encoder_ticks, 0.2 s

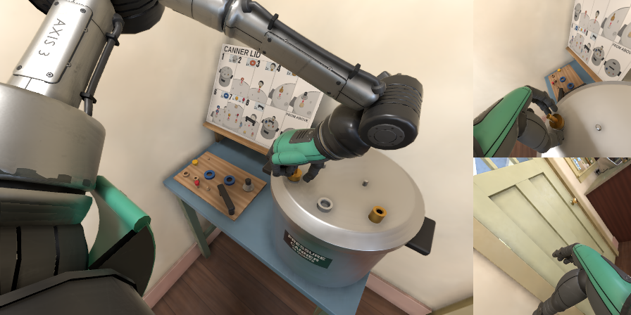R joints -35 0 41 140 31 -20 78, 365 -452 282, 96 22 -16, 23 -97 6, 96, tips 15 -12 123, 21 106 124, 4 106 125, -13 107 122, -28 104 102. L joints 133 27 -123 119 99 -99 173, 408 155 286, 14 0 -99, 2 -100 0, 35, tips 15 -21 124, 24 -72 125, 6 -72 125, -10 -40 66, -22 -39 59. Torso joints 249. Base. Head 38 38. Camera 120 53 607, 55 48 -68, 61 -79 -7
1647,2050,2518,3645,2401,1820,2933,96,15,-12,123,21,106,124,4,106,125,-13,107,122,-28,104,102,3557,2360,644,3400,3177,921,4013,35,15,-21,124,24,-72,125,6,-72,125,-10,-40,66,-22,-39,59,249,0,0,2048,2478,2479

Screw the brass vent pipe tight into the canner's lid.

1646,2050,2519,3645,2402,1820,2933,96,15,-12,123,21,106,124,4,106,125,-13,107,122,-28,104,102,3557,2362,645,3405,3172,923,4009,27,15,-26,124,24,-67,125,7,-67,125,-10,-40,66,-21,-39,59,249,0,0,2048,2477,2479
